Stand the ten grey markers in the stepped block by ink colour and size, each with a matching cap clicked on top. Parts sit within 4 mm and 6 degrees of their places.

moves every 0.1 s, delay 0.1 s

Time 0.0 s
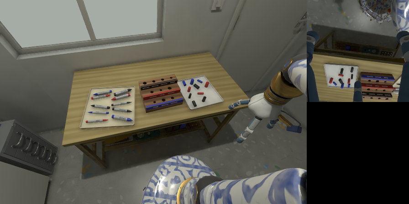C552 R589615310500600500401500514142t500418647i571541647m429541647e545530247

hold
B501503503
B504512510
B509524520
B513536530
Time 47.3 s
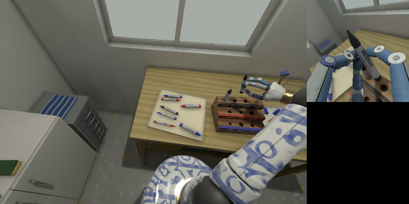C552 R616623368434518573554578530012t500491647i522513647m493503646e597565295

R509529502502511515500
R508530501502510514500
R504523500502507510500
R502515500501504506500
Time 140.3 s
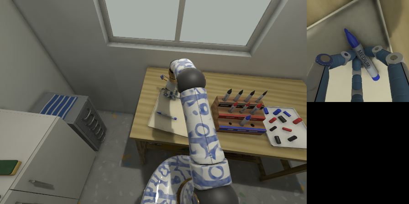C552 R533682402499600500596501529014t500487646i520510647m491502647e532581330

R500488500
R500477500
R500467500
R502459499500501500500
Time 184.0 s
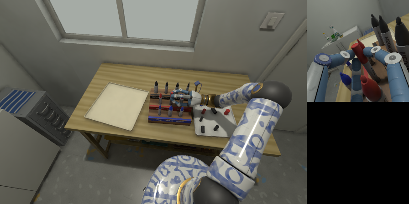C552 R529647370401500515508585552013t500486645i518509647m491502646e589580315

hold
Ri495497498m503502499
Ri498499499m501501500
Ri500501500m499500500
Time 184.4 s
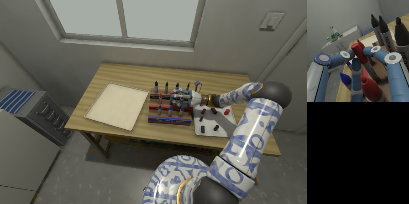C552 R529647370401500515508585552014t500486645i519509647m491502646e589580315

Rt500498500i501501500m499501500
Rt500497500i501501500m498502500
Rt500497500i502501499m497502500
Rt500495500i504502499m494504500
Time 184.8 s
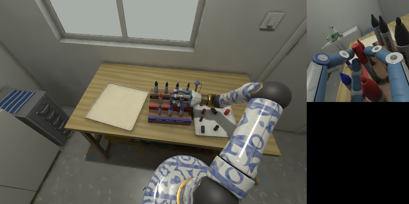C552 R529647370401500515508585552018t500483645i521510647m489503645e589580315

Rt500492501i504504500m489508501
Ri502502500m491508501
Ri499501500
hold
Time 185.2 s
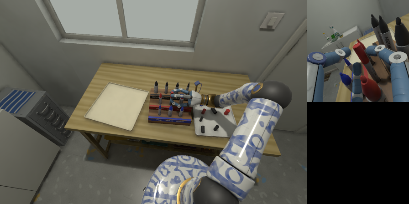C552 R529647370401500515508585552034t500476646i524513647m479511646e589580315

Rt500499500m499502500
R500499500
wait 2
R500499499
hold
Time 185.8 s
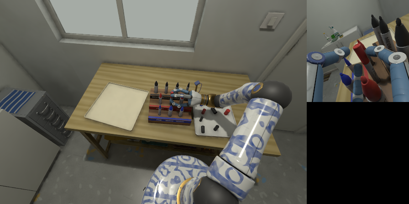C552 R529646370401500515508585552035t500475646i523513647m478513646e589580315

hold
hold
R503496500
R506492499
R509485497
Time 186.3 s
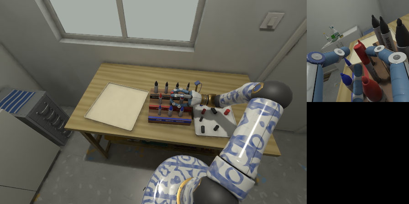C552 R530645370401500515508585552035t500475646i523513647m478513646e589579314

R511481496
R512482495500499497500
R513486495500498492500
R516490493501497487500
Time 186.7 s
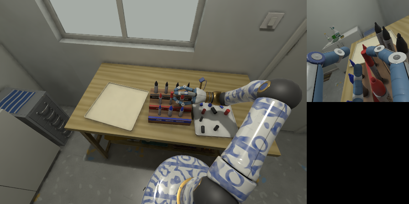C552 R534639368401503514510585552035t500475646i522513647m478513646e589571310

R520494490501497484500t500501500i498499499m501499500
R524497489501496482500t500503499i494497498m505497498
R525498488501496481500t500501500i499499500m501499500
R525498488501496481500t500504499i494497498m505497498
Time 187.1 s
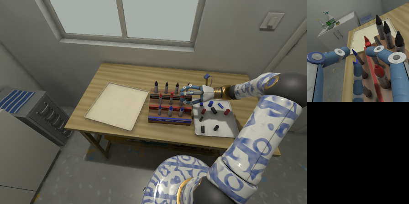C552 R543637364404526510527580554029t500477646i519511646m481511646e584561304

R526498487501496480500t500499501i502501501m498501501
R526498487501496480500
R525498487501496480500
R525498487501495481500
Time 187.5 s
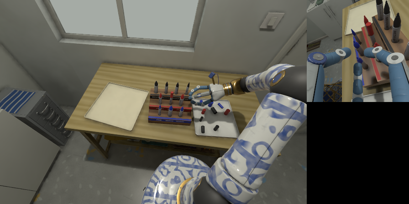C552 R554637358414552506545569557030t500476646i520512646m480512646e579552298

R524498488501495481500
R525498488501496481500
R525499487501496480500
R525499487501496480500
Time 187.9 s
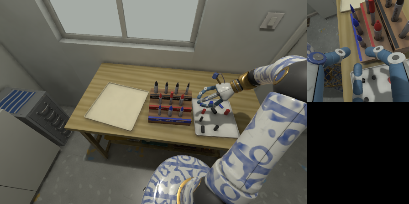C552 R565637353431573502559554561032t500476647i521512647m479512646e573546293

R524501487501496481500
R524506487501496481500
R525514487501496480500
R524524487501496480500
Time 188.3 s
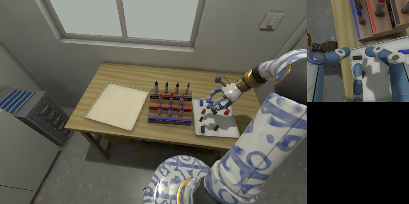C552 R576639347453589500567535565032t500476647i521512647m479512646e567541289

R525533487501496480500
R524539488501496481500
R523542488501497481500
R519539490501497481500
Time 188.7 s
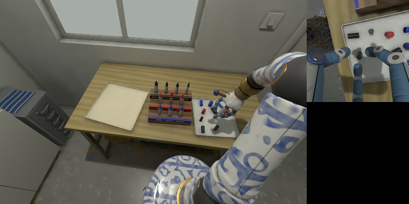C552 R587653342479598500570515569032t500476647i521512647m479512646e566541290

R514533492501497483500
R507523495501498489500
R503515497500499494500
hold
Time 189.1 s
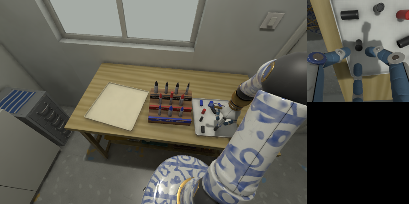C552 R593666339498600500570501572032t500476647i521512647m479512646e564543294

R500502500
hold
hold
R499508500
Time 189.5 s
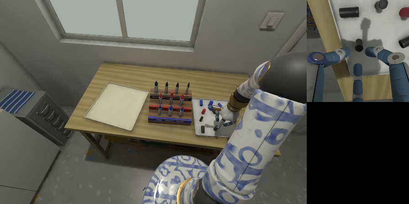C552 R593667339499600500569500572032t500476647i521512647m479512646e564543294

R499516501
R500521501
R500519501
R500517500
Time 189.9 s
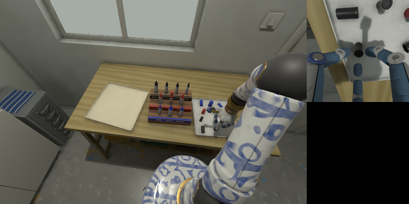C552 R593674339499600500569501572032t500476647i521512647m479512646e566547299

R500514500
R500509500
hold
hold
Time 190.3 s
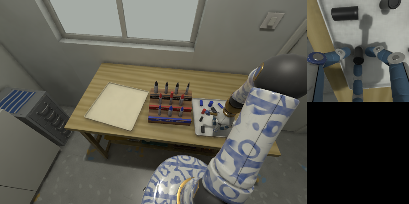C552 R593678339499600500569500572032t500476647i521512647m479512646e568549301

Rt500503500i497499500m502499500
Rt500505500i495497500m504498500
Rt500505500
Rt500505500i495497500m504498500
Rt500505500i495497500m504498500
